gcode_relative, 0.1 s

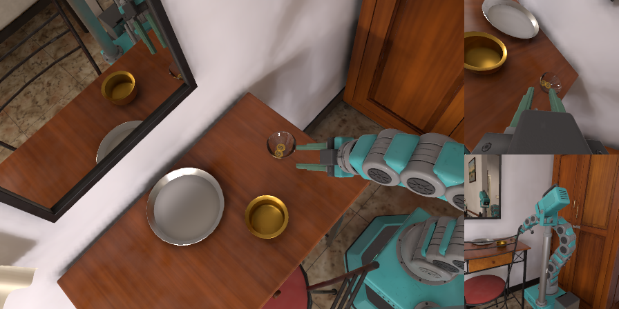R 423 130 842, 69 20 -69, 60 -70 39, 31. Camera 202 403 1687, 38 -18 -91, -71 -69 -16

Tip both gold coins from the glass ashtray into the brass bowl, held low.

G4 P0
